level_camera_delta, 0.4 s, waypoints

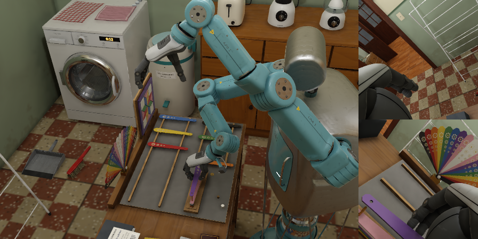R 19 1125 1020, -3 100 4, -97 -4 23, 18, tips 15 30 124, 24 63 125, 7 63 125. L -72 589 892, 0 100 0, 99 0 12, 96, tips 15 12 123, 21 -106 124, 4 -106 125. Base. Camera 1225, -3 63 77, 100 4 0

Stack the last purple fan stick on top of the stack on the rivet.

R500508500500500500485t500503499i500498500m500498499 L500500500 B500500500
